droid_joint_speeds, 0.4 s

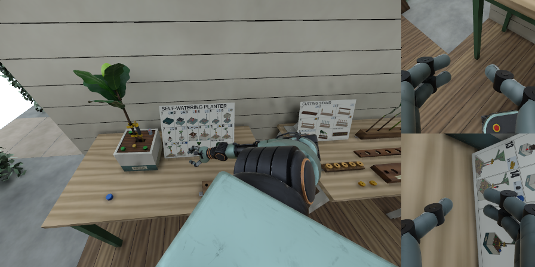R joints -36 60 99 52 -8 49, 441 -472 910, 77 11 -63, 53 -66 53, 37, tips 0 -28 146, 12 26 146, -12 27 147. L joints -57 10 137 1 -29 88, 307 242 955, 78 -6 -63, -17 -98 -11, 42, tips 0 30 146, 12 -29 147, -12 -29 146. Torso joints 833. Base. Head -56 43. Camera 97 -69 1601, 41 -60 -69, -83 -56 0

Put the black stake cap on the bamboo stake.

[-0.23, 0.03, -0.12, 0.07, 0.44, 0.32, 0.70, 0.000, 0.000, 0.000, 0.000, 0.000, 0.000, 0.000, 0.000, 0.000, 0.00, 0.00, 0.00, 0.00, 0.00, 0.00, 0.67, 0.000, 0.000, 0.000, 0.000, 0.000, 0.000, 0.000, 0.000, 0.000, 0.000, 0.000, 0.000, 0.000, 0.00, 0.00]
